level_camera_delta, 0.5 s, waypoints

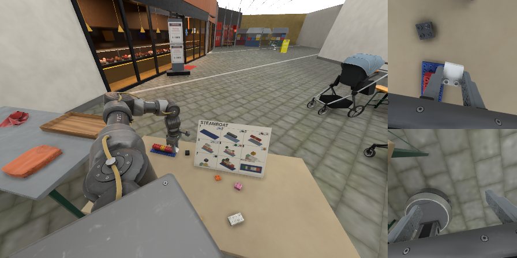R 584 530 -179, 0 100 0, 55 0 -83, 110. L -117 594 599, 0 100 0, -34 0 -94, 31. Base. Head 56 36. Camera 693, 0 59 81, 100 0 0

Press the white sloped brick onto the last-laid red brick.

R500500500 L429515563500493501491 B500500500
